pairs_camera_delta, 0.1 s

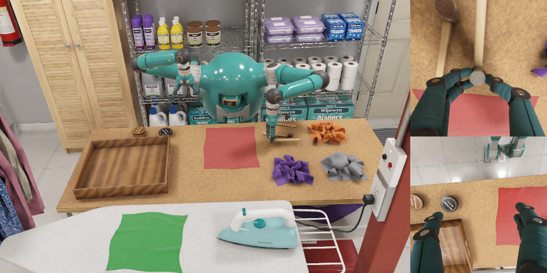R -91 -189 1837, 5 81 58, 100 -2 -6, 126, tips 0 -75 146, 12 74 147, -12 74 147. L 326 5 1778, 6 81 58, -2 59 -81, 18, tips 0 18 145, 12 -20 147, -12 -15 146. Base. Camera 1102, -5 -81 -58

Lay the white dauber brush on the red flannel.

R: position x=+0 y=+0 z=+0 | L: position x=-12 y=-8 z=-4 grip=-15 thumb thumb_x=+0 thumb_y=-7 thumb_z=-2 index index_x=+0 index_y=+7 index_z=-2 middle middle_x=+0 middle_y=+4 middle_z=-1 | base forward=+0 left=+0 turn_left=+0.0
